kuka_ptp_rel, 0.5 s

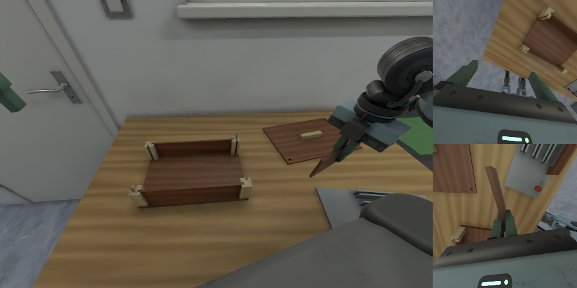R joints 105 87 -61 131 -78 104 -55, 336 -392 188, 0 0 -100, -98 -19 0, 5. L joints 144 43 -81 94 -65 116 -121, 454 240 374, 0 0 -100, 0 -100 0, 110. Torso joints 415. Base. Head -18 45. Camera 187 -25 484, 67 -22 -71, -31 -95 0

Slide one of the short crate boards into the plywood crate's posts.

R: PTP_REL {A1 5.85, A2 -21.90, A3 -5.76, A4 -6.92, A5 -2.80, A6 2.82, A7 -0.76}
R: GRIP(0.4)
L: PTP_REL {A1 0.10, A2 -0.03, A3 0.04, A4 -0.06, A5 0.03, A6 0.07, A7 0.00}
